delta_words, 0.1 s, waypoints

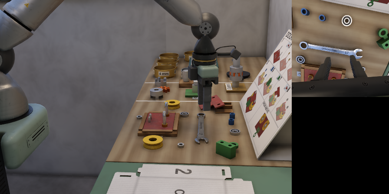R 155 366 992, 0 100 0, 12 0 -99, 44. Camera 459, -1 32 95, 100 4 0

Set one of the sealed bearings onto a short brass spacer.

R right 66 down 9 near 10 tipaway 0
